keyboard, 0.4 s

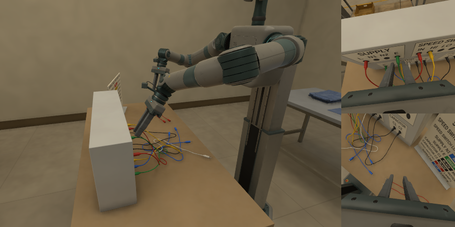R -100 404 1350, -22 94 -27, -77 0 64, 34. L -142 425 774, -54 82 -18, -31 0 95, 26. Base. Camera 646, 0 40 92, 100 -1 0

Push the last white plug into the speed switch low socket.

R> d30 f17 s51 k1 q12 j1 L> d83 r16 s6 i1 e3 l1
